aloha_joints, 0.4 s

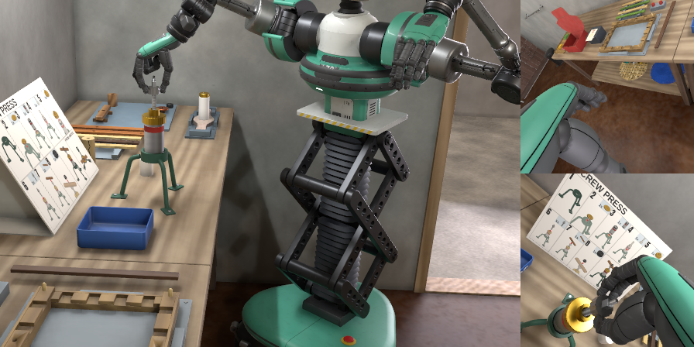R joints 122 32 -110 85 75 -90 96, 601 -188 1095, 1 1 -100, 69 -72 0, 22, tips 13 25 124, 24 63 126, 6 61 125, -10 43 56, -22 41 51. L joints 41 81 6 113 83 -97 22, 417 396 1199, 0 0 -100, -100 0 0, 96, tips 15 12 123, 21 -106 124, 4 -106 125, -13 -107 122, -28 -104 102. Torso joints 272. Base. Camera 1637 1009 1472, -73 -59 -35, -65 76 5
[0.712, 1.413, 0.106, 1.980, 1.455, -1.698, 0.392, 1.00, 0.015, 0.012, 0.123, 0.021, -0.106, 0.124, 0.004, -0.106, 0.125, -0.013, -0.107, 0.122, -0.028, -0.104, 0.102, 2.122, 0.553, -1.923, 1.481, 1.314, -1.564, 1.678, 0.23, 0.013, 0.025, 0.124, 0.024, 0.063, 0.126, 0.006, 0.061, 0.125, -0.010, 0.043, 0.056, -0.022, 0.041, 0.051, 0.272, 0.000, 0.000, 0.000]

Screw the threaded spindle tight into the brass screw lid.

[0.708, 1.411, 0.110, 1.979, 1.454, -1.699, 0.390, 1.00, 0.015, 0.012, 0.123, 0.021, -0.106, 0.124, 0.004, -0.106, 0.125, -0.013, -0.107, 0.122, -0.028, -0.104, 0.102, 2.119, 0.629, -1.899, 1.554, 1.287, -1.448, 1.492, 0.27, 0.013, 0.023, 0.124, 0.024, 0.065, 0.126, 0.005, 0.063, 0.126, -0.010, 0.044, 0.055, -0.021, 0.041, 0.052, 0.272, 0.000, 0.000, 0.000]
